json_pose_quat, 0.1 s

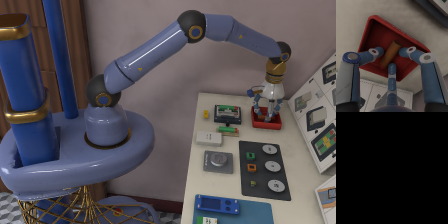R 645 -30 19, 1 0 -100, 39 92 0, 35, tips 0 -27 146, 20 12 147, -22 13 147. Base. Camera 30 -908 681, 22 81 -54, 97 -25 2
{"arm": {"position": [0.645, -0.030, 0.019], "rotation": [0.005, 0.199, 0.980, 0.001], "gripper": 0.035, "thumb": [0.000, -0.027, 0.146], "index": [0.020, 0.012, 0.147], "middle": [-0.022, 0.013, 0.147]}, "base": [0.000, 0.000, 0.000]}

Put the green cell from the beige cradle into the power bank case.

{"arm": {"gripper": 0.034, "thumb": [0.000, -0.025, 0.146], "index": [0.021, 0.013, 0.147]}}
